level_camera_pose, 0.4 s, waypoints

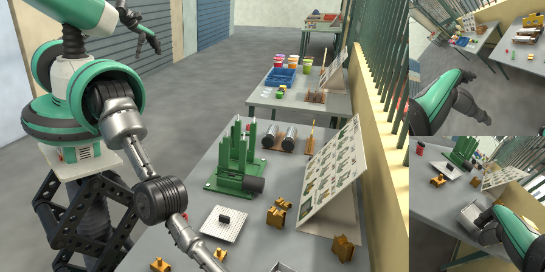R 153 660 439, 9 98 20, 40 -22 89, 0, tips 17 40 123, 21 54 125, 5 50 125, -13 47 121, -27 49 109. L -252 280 1402, 0 100 -1, -73 -1 -68, 96, tips 15 12 123, 21 -106 124, 4 -106 125, -13 -107 122, -28 -104 102. Base. Camera 706, 0 44 90, 100 1 0
R538665360509598520540478589000t500500500i500500500m500500500r500500500l500500500 L437570600500600499427499432096t500500500i500500500m500500500r500500500l500500500 B500500500

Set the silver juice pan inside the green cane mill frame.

R538659359514593533536464586000t500524489i498482491m500492496r501496498 L437570601
